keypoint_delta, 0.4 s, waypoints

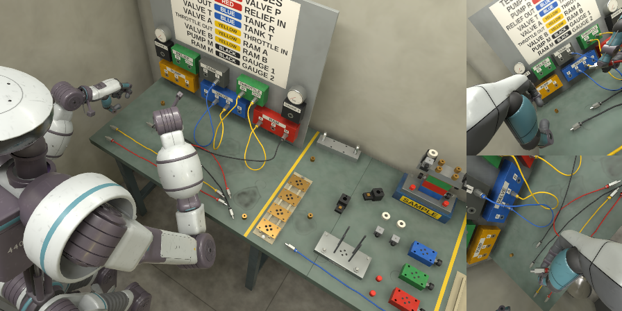R -269 1065 955, -65 38 66, 51 86 1, 2, tips 21 42 152, 24 72 155, 9 56 79. L -432 1085 1068, 25 93 28, -58 38 -72, 19, tips 24 -31 133, 25 -85 135, 9 -54 93. Base. Camera 2067, 1 80 59, 100 -2 0

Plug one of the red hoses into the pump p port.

R450484551557513538552505532t504522492i504477491m500500500 L484500511487503492487503504t500500500i500500500m500500499 B500500500
